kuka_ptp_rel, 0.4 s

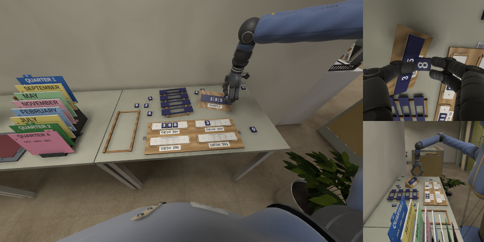R joints 116 43 -120 107 -74 14 -34, 750 -288 108, 1 0 -100, -100 -8 -1, 29, tips 0 -28 159, 15 23 161, -15 24 160. Torso joints 574. Base. Head 1 50. Camera 134 -5 605, 64 1 -76, 1 -100 0

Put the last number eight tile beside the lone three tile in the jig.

PTP_REL {A1 -1.01, A2 -0.21, A3 2.08, A4 11.32, A5 1.02, A6 -3.31, A7 11.65}
GRIP(14.3)
